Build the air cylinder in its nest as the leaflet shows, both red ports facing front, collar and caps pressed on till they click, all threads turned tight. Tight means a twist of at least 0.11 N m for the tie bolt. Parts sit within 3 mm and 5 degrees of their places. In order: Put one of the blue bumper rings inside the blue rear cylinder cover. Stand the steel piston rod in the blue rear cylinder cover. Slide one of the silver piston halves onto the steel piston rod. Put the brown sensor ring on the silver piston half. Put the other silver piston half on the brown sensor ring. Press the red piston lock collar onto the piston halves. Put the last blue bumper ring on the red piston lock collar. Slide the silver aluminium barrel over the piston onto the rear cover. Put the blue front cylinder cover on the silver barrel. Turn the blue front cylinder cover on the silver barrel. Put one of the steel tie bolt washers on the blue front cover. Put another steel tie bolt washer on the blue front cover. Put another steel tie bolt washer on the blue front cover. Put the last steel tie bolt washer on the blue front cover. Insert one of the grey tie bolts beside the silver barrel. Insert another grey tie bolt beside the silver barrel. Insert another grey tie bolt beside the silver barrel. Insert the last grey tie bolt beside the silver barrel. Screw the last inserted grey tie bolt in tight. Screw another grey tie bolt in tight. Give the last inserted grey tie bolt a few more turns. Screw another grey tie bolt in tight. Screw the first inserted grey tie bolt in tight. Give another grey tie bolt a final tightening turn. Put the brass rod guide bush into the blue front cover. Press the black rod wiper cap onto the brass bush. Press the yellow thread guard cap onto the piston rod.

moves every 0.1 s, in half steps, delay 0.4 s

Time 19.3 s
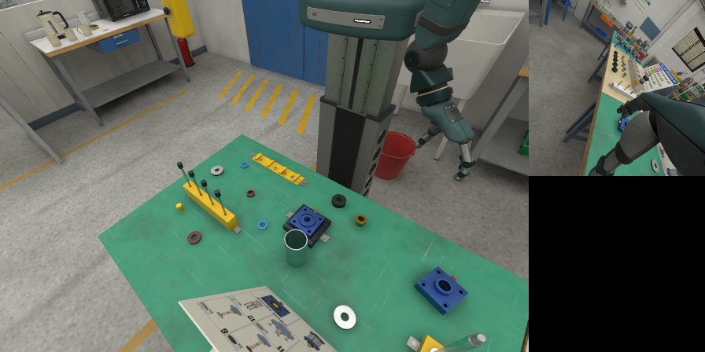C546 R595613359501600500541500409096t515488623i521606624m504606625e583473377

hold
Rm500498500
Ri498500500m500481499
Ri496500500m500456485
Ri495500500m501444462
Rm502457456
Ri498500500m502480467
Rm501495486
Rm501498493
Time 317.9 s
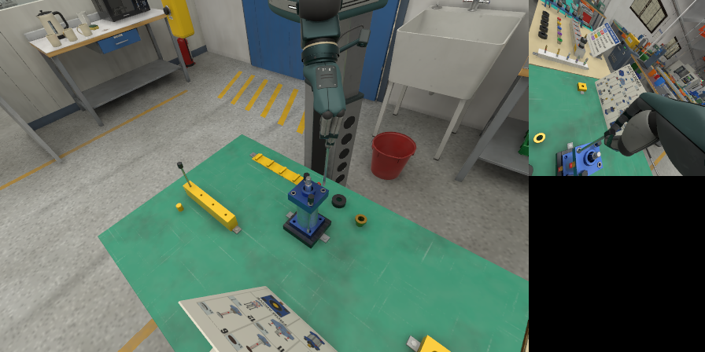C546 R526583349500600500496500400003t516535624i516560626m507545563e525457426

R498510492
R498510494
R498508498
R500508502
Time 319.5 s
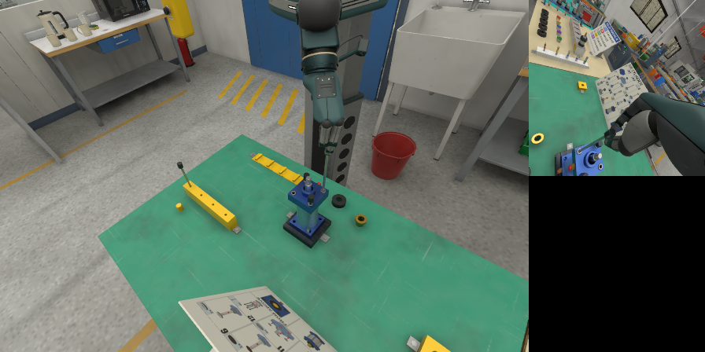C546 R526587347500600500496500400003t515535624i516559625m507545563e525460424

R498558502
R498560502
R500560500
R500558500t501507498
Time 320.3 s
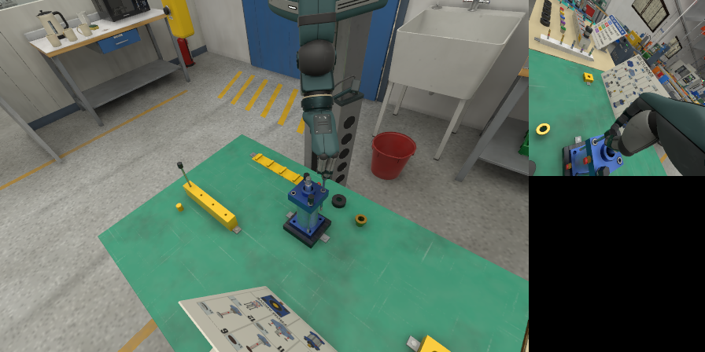C546 R526609348500600500496500400003t515534624i516559625m507545563e524474415

R500512500
hold
hold
hold
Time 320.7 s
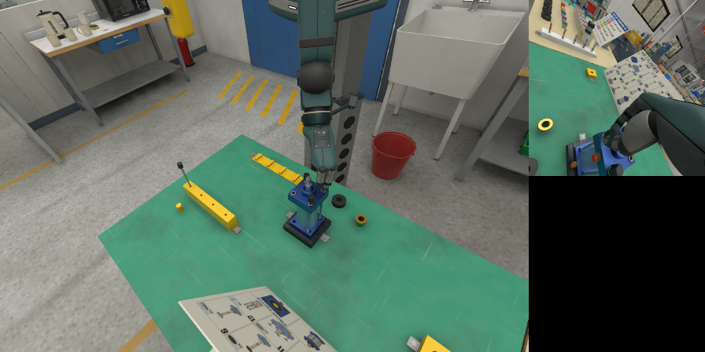C546 R526616348500600500496500400003t515534624i516559625m507545563e524482411

Rt501504499i501496499
Rt501500500i500499500
Rt500498500i500502500
Rt500496500i500504500
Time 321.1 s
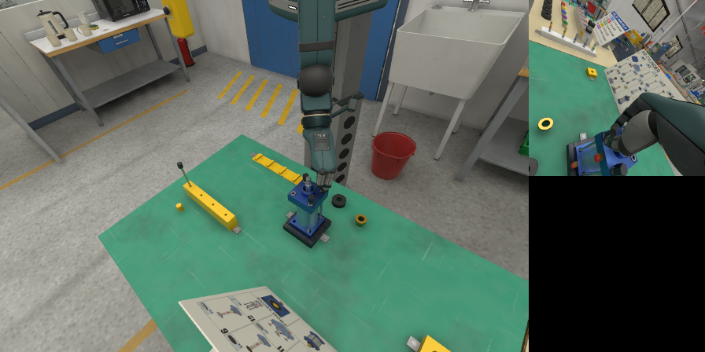C546 R526618348500600500496500400003t515534624i516559625m507545563e524484411

Rt500493500i500507500m500500502
Ri500507500m500499505
Rt500496500i500504500m500499504
Rm499499507
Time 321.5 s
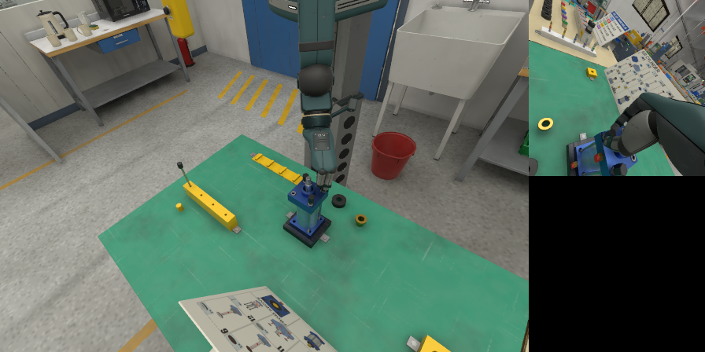C546 R526618348500600500496500400005t516533624i516561625m507545563e524483411

Rm499500506
Rm500500503
Ri499500500m500500502
Rm500500502
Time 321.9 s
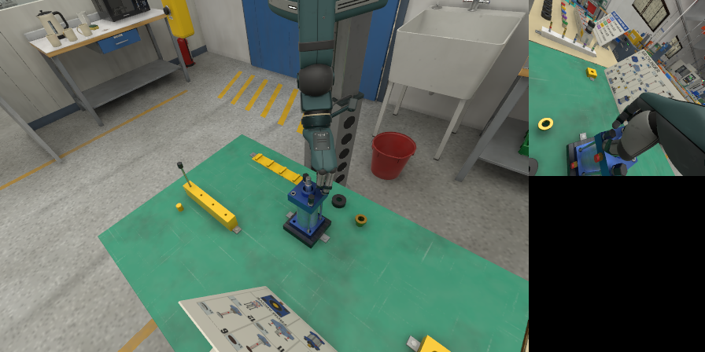C546 R526618348500600500496500400014t515527624i516567625m507544567e524483411

hold
R498490500
R498474500
R500450502
R500426502
R480428510500504500500
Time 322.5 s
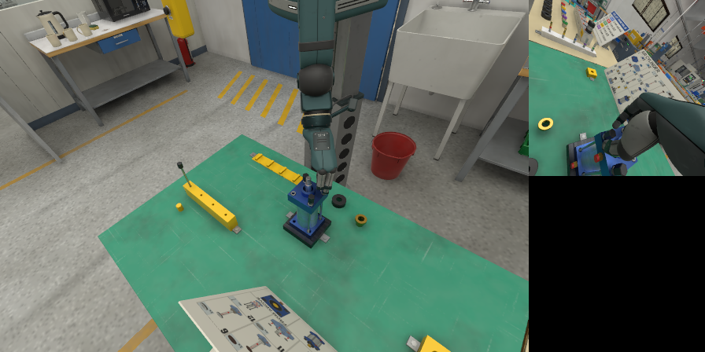C546 R526618348500600500496500400014t515526624i515568625m506543573e524483411

R444454523500512500500
R414482533502518500500
R400500537502520500500
R398508537500522500500
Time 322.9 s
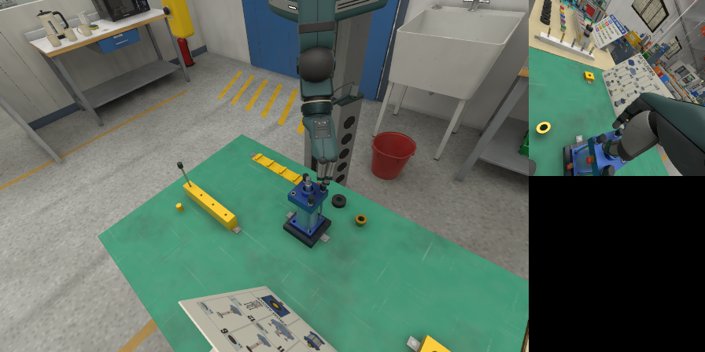C546 R526608348500600499496499400014t515526624i515568625m506543574e524475414

R398512539500522500500
R398512541500522500500
R396514541500522500500
R394514539500524500500
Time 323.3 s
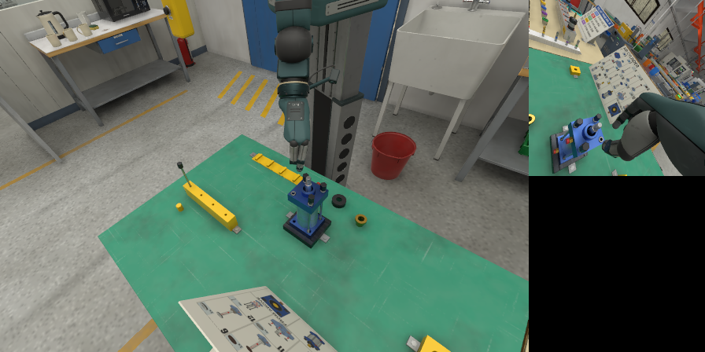C546 R510602354500600500485500401014t515526624i515568625m506543574e516469419

R396514539500522500500
R396514541500522502500
R396514541500522500500
R394514541500522500500
